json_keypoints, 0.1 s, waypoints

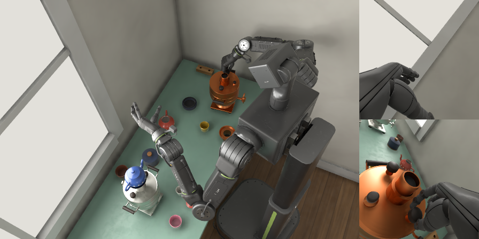R 517 -327 231, 1 2 -100, 62 79 2, 4, tips 1 26 104, 25 49 105, 5 37 59, -8 33 53, -18 33 48. L 454 276 639, 68 -73 1, -70 -65 -30, 81, tips 13 10 103, 18 -89 104, 3 -90 105, -11 -90 102, -24 -88 86. Base. Camera -231 704 1748, 41 -35 -84, -74 -66 -9
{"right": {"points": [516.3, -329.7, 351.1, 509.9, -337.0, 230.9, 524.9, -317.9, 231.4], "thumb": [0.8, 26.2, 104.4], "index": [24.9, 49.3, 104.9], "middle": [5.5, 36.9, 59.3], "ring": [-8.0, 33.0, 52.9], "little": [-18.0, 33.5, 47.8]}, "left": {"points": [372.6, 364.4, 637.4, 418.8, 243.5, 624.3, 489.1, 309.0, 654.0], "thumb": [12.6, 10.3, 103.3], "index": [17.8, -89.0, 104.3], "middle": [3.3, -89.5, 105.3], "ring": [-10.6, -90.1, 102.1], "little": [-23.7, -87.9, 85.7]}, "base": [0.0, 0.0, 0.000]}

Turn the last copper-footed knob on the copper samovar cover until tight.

{"right": {"points": [515.5, -329.0, 352.0, 510.4, -334.7, 231.8, 522.8, -319.0, 232.2], "thumb": [16.4, 38.5, 99.5], "index": [17.0, 37.9, 100.1], "middle": [5.5, 36.9, 59.4], "ring": [-8.1, 33.0, 52.1], "little": [-17.8, 33.5, 47.9]}, "left": {"points": [372.1, 364.7, 637.3, 418.3, 243.8, 624.3, 488.6, 309.3, 654.1]}, "base": [-0.2, 0.7, -0.001]}
